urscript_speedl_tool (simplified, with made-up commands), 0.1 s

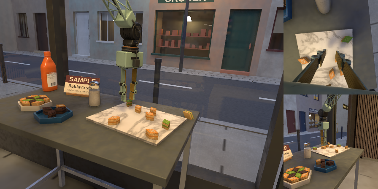R -61 316 1028, -2 100 0, 72 2 69, 46. Base. Camera 420, 1 28 96, 100 -5 0

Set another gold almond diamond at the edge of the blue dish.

speedl(in_tool([-0.102, 0.115, 0.046, 0.00, 0.00, 0.00]), a=5)
rq_move(189)
set_base([0.000, 0.000, 0.00])
